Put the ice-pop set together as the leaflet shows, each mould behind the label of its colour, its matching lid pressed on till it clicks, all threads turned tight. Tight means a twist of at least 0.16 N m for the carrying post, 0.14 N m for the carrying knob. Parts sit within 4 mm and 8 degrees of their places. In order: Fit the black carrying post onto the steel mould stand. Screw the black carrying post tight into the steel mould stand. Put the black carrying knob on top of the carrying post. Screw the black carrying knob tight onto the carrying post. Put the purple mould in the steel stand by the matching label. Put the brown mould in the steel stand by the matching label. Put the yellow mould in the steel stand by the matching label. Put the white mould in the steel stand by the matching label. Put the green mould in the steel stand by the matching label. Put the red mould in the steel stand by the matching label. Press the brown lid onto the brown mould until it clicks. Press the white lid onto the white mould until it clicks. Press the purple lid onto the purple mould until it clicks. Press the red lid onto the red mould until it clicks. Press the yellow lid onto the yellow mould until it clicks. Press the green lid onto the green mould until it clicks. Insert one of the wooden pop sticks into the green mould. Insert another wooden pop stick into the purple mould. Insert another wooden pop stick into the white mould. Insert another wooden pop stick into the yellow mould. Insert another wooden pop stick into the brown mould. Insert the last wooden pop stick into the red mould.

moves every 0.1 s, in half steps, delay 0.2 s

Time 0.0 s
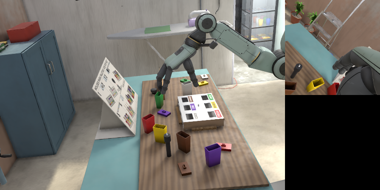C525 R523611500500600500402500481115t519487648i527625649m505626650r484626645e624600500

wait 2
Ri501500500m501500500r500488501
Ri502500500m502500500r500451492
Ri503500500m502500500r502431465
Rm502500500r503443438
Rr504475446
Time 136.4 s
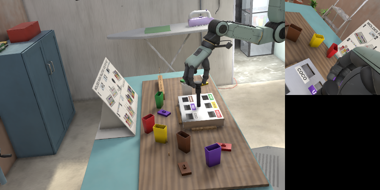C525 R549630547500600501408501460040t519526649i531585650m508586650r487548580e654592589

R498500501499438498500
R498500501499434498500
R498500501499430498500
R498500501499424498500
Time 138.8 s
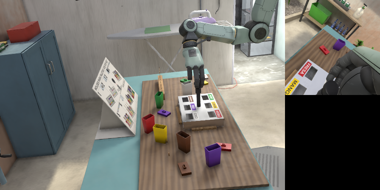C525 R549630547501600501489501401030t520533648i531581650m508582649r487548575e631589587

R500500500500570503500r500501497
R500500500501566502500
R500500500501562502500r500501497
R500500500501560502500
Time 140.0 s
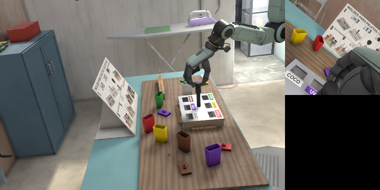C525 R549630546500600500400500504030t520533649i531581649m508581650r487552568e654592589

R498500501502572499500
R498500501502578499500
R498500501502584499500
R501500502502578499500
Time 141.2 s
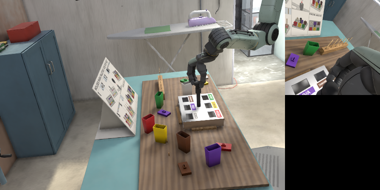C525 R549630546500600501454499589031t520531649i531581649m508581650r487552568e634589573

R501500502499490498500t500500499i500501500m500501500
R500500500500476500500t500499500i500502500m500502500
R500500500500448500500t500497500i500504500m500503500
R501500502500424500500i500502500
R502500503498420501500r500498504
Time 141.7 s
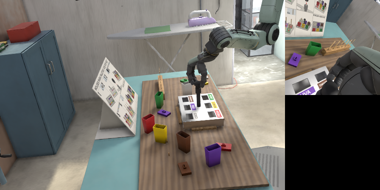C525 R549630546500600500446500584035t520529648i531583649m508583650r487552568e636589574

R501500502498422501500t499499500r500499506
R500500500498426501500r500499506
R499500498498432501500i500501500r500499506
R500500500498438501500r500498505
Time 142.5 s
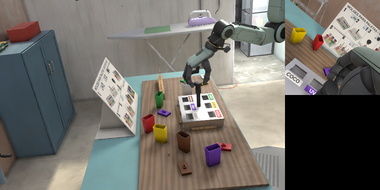C525 R549630546501600501400501493040t519526648i531586650m508585650r487549578e654592589

R498500501499442498500
R498500501499442498500
R498500501497440500500
R500500500500438500500
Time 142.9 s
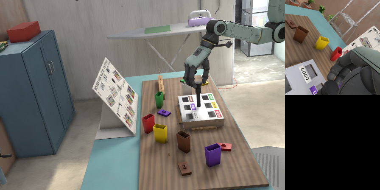C525 R550630547500600501413501450040t519526648i531586650m508585650r487548580e653592589

R498500501500432500500
R498500501499430498500
R497500500500424497500
R497500500500416497500
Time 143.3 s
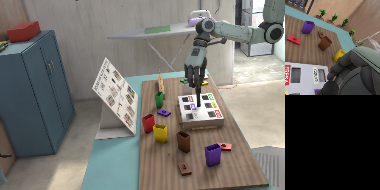C525 R549630547499600501446500416040t519526648i531586650m508585650r487548580e644592588

R498500501500412497500
R500500500500408497500
R499498498500430497500
R499498498500468497500
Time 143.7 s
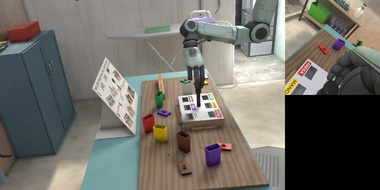C525 R549630547499600500506500400040t519526648i531586650m508585650r487548580e627588586

hold
hold
Ri500501500
Rt500503500i500497500m500496500
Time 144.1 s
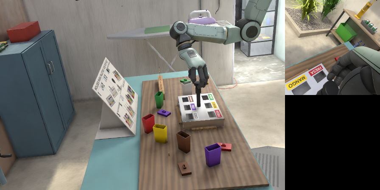C525 R549630546500600500537500407040t519526648i531586650m508585650r487548580e617585584

Rt500504500m500495500
Rt500504500i500496500m500495500
R501500502500502500500t500504500i500496500m499500500
R501500502500510500500t500499500
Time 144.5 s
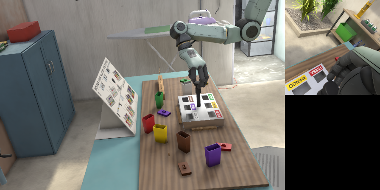C525 R549630546500600500537500407035t519529648i531584650m508582650r487548580e617585584

R501500502500524500500i500496500m500501499
R501500502501554502500t501503499i499500500m501497499
R500502500501580502500t501510498i499497499m500494498r500501497
R501500502500588500500t501514497i499495498m500492498r500500496
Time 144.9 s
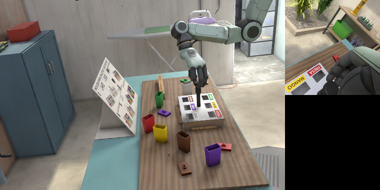C525 R549630547501600500528500404034t519529648i531581650m508583650r487548580e619586585

R501500502500586503500t501514497i499494498m500492498
R500500500500580503500i499493499r500500497
R500500500501574502500r500500497
R500500500501570502500r500500497
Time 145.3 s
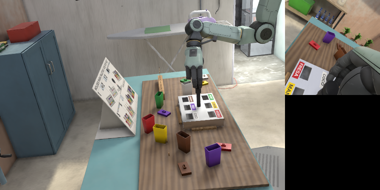C525 R549630547501600501467501406030t520533648i531581649m508582650r487548576e637591587

R501500502500564503500r500501497
R501500502500560503500i499494498r500501497
R500500500501558502500
R500500500501558502500r500501497
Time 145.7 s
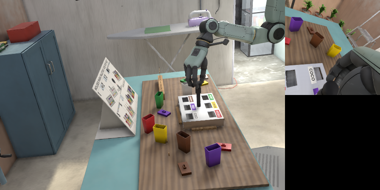C525 R549630546501600500423501436030t520533648i531581650m509582650r487549572e650592589

R501500502501558502500
R501500502500558500500
R498500501500558500500t500512497m499492497r500502499
R498500501502560499500
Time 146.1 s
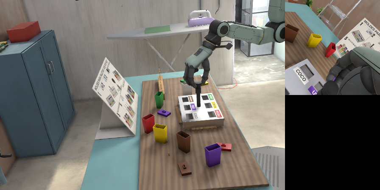C525 R549630546500600500403500475030t520533648i531581650m509582650r487550569e655592590

R501500502503562500500
R501500502501564502500
R500500503500570500500
R500500503502574499500
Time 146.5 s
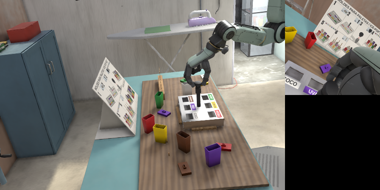C525 R549630546500600500402500521029t520533648i531581650m508581650r487552568e652592587

R500500503502580499500
R498500501502584499500
R501498502502568499500
R501498502502532499500
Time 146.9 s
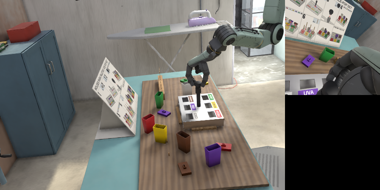C525 R549630546500600500429500570029t521532648i531581650m508581649r487552568e641591579

hold
hold
Rt499513497m500493498
R501500502500500500500t499507498i500497499m500497499
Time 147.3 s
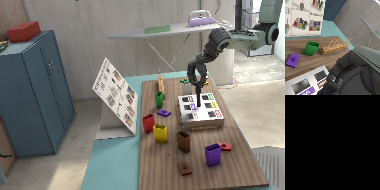C525 R549630546500600501453499588029t520532648i531580649m508581649r487552568e634589573

Rt499500500i499500500m500501500
R501500502499500498500t500499500i500501500
Ri500501500m500501500
R501500502500492500500t500499500i500501500m500501500
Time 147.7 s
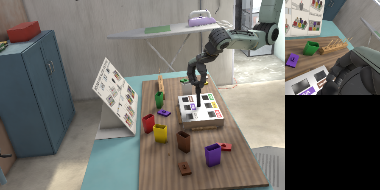C525 R549630546500600501454499589031t520531648i531581649m508581649r487552568e634589573

R500500500500484500500i500501500m500502500
R500500500500464500500t499498500i500502500m500502500
R501502502499436498500
R501500502499420498500m500501500r500500501
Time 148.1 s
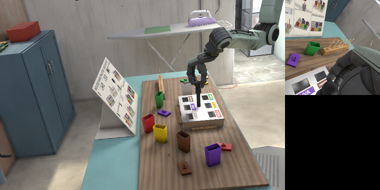C525 R549630546500600501449500586034t521529648i531583650m508583650r487552568e635589574

R501498502498420501500i500501500m500501500r500498505
R501500502498424501500m500501500r500499506
R500500500498428501500t499499500i500501500m500501500r500499506
R499500498498434501500r500499506
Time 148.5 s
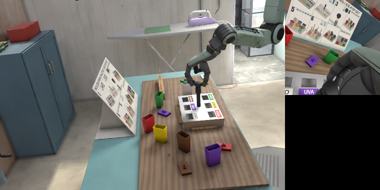C525 R549630546501600501412501548038t520528648i531584650m508584650r487551569e646592583

R500500500498438501500r500498505
R501500502498440501500r500498504
R500498500498442501500
R500498500497442500500
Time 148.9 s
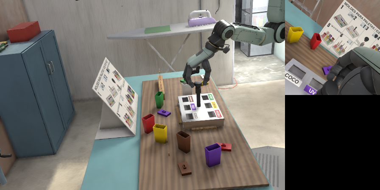C525 R549630546501600501400501499039t519527648i531585650m508585650r487549578e654592589

R498500501497442500500
R498500501497440500500
R498500501498440501500
R498500501500440500500
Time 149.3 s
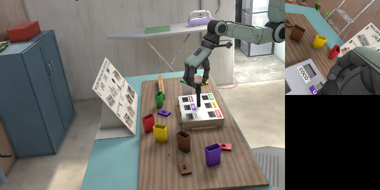C525 R550630546501600501410501455039t519527648i531585650m508585650r487548580e654592589

R500500500499436498500
R499498498499432498500
R497500500499426498500
R498500501500420497500
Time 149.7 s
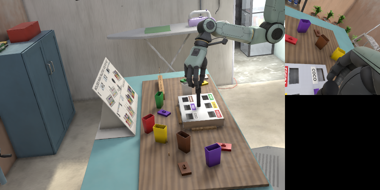C525 R550630547500600501441500419039t519527648i531585650m508585650r487548580e646592588

R498500501500414497500
R497500500500408497500
R497498500500414497500
R500498500500450497500
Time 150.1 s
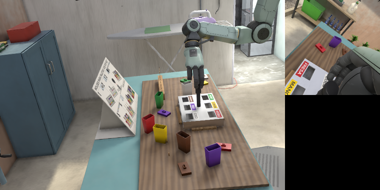C525 R549630547499600500497500400039t519527648i531585650m508585650r487548580e629589587

R502500499502484499500
R503500500
hold
hold
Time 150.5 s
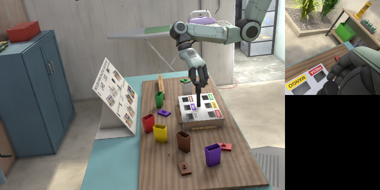C525 R549630546500600500537500407039t519527648i531585650m508585650r487548580e617585585

hold
hold
hold
R500500500i500501500
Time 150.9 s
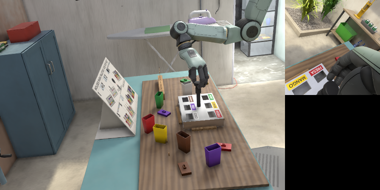C525 R549630547500600500537500407039t519527648i531585650m508585650r487548580e617585584

Rt500503500i500497500m500497500
Rt500504500i500496500m500496500
Rt500504500m500496500
R500500500500502500500t500503500i500496500m500495500
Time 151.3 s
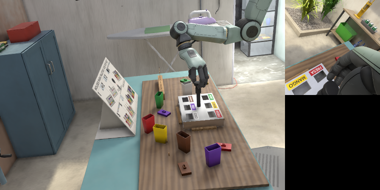C525 R549630547500600500537500407038t519528648i531585650m508585650r487548580e617585584

R500500500500510500500t500499500i500501500m501500500
R500502500500524500500t501507499i499498500m500497499r500500499
R501502502500552500500t501515496i499494498m500494497r500500496
R501502502500578500500t502520495i499491498m499491497
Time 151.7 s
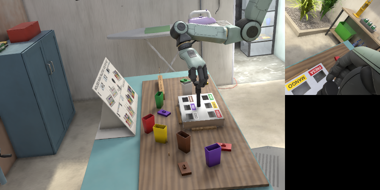C525 R549630546500600500534500406033t519530649i531582650m508582650r487548580e618585585

R503500500500586500500t502518495i499491498r500500496
R504500499501586502500t502518495i498490498m499490497r500500497
R502500499500580503500m500490497r500500497
R502500499500574503500r500501497
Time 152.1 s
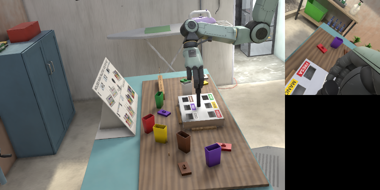C525 R549630547501600501484501401029t519533648i531581650m508581649r487548575e632590587

R502500499501570502500r500501497
R502500499501564502500
R502500499501560502500t503519495r500501497
R502500499501560502500
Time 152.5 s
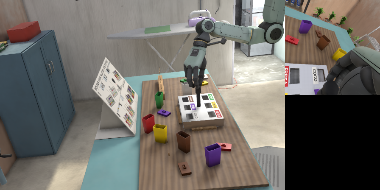C525 R549630546501600500433501426029t519533648i530581650m508580649r487549571e647592588

R500500500501558502500
R500500500501558502500t506519496r500502499
R500500500501558502500
R500500500501558502500t508519495
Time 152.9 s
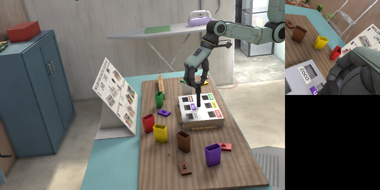C525 R549630546501600500407501463029t516533648i531580650m508581650r487550569e654592589

R500500503500556500500
R500500500500554500500t511519495
R500500497502552499500
R501500494502552499500t512518496m499494498
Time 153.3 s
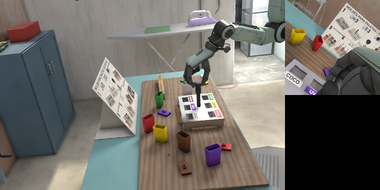C525 R549630546500600500400500505028t514533648i531580650m508580649r487552568e654592589

R499500496500552500500t514517495
R499500493500550500500
R498500491500534500500t516515496i498490497m500499499
Ri498489497m500501500
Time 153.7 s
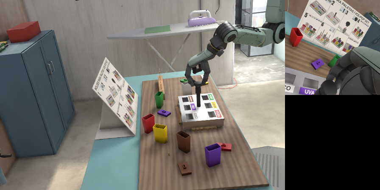C525 R550630547500600500409499542025t513535648i531581650m507575648r487552568e649592585

Rt516513497
Rt516514497m500498500
R494498489499502498500t512512497i498490497
Rt506505499i499496499m500499499
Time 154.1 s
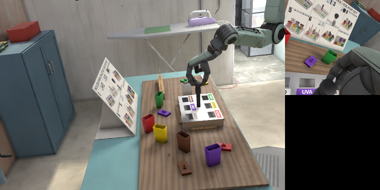C525 R550630547499600501417499555023t513536647i531582650m507575647r487552568e646592583

R494500489499500498500t500499500i500501500m500501500
R494500492m500502500
R495498494t502499500m500502500
R498484494t502500500i500501500m500502500
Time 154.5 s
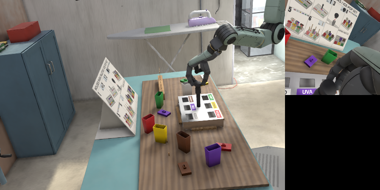C525 R550630547500600501417499556024t511535647i531582650m507574647r487552568e645592582

R499466496t502499500i500502500m500503500
R499456498t503494500i500506500m500507500r500499502
R500456500t505493501i500504500m501508501r500498506
R500470500t505494501i500501500m501506502r500499506
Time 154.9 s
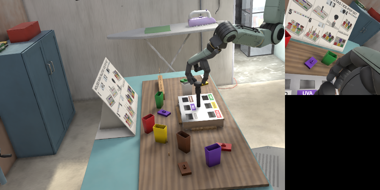C525 R549627546500600500417500556029t512533647i531584650m507578648r487552568e644592582

Rr500499507
Rt502499501m500501501r500499506
Rr500498505
hold
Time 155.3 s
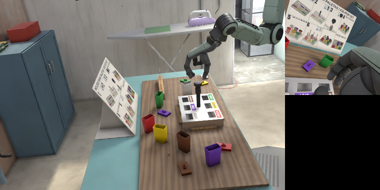C525 R549620546500600500417500556042t518526648i531587650m508586650r487550575e643591580

Rt501497501i500504501m500498499
Rt500487502i497515503m499483488
Rt500475501i495528501m499468466
Rt501471499i494530498m500473452
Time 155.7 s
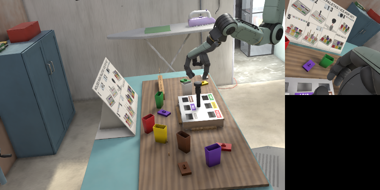C525 R549620546500600500417500556043t519525649i531588650m508586650r487548580e643591580

Rt501476497i493521496m501486460
Rt501485497i494510497m501497477
Rt500493498m500499490
Rm500500495
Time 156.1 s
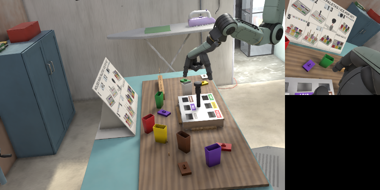C525 R549620546500600500417500556075t520494649i524622650m507553600r487548580e643591580

hold
hold
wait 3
R498502481500496500500t500508501i500497501
R498504458500488500500t500511501i499494501
